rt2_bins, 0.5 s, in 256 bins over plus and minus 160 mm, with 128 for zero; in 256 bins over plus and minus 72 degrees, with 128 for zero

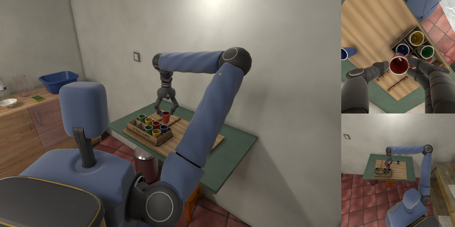R 731 -78 190, 0 -1 -100, -31 95 -1, 44, tips 0 -33 176, 15 33 178, -15 34 178. Camera -330 -344 803, 85 19 -49, 23 -97 2

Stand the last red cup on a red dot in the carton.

0 112 219 129 128 128 128 205 128 128 128 128 128 128 128 128 128
